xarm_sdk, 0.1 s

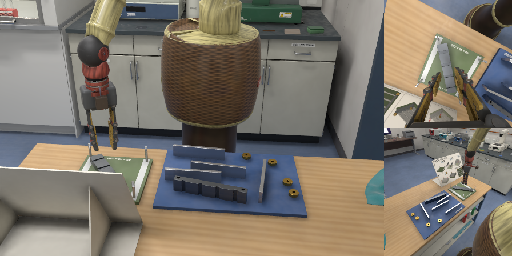R -160 -608 125, 0 0 -100, 77 64 1, 38. Base. Camera 407 -1542 749, -27 84 -48, 95 30 0
arm.set_servo_cartesian([-160.0, -607.8, 124.7, 179.6, -0.1, 129.9])
arm.set_gripper_position(245)
base.move(0.0, 0.0, 0.0)

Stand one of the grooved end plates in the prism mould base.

arm.set_servo_cartesian([-153.9, -616.7, 92.8, 180.0, 0.1, 135.4])
arm.set_gripper_position(361)
base.move(0.0, -0.1, 0.0)
